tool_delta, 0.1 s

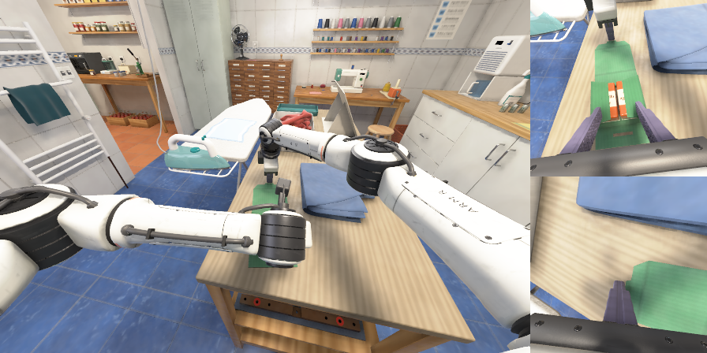R 19 458 584, 0 95 31, 1 31 -95, 0. L 20 412 289, -1 81 59, 100 0 1, 71. Base. Camera 1312, 0 60 80, 100 0 0

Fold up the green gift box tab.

R500506499500500501500 L497500505499499500501 B500500500
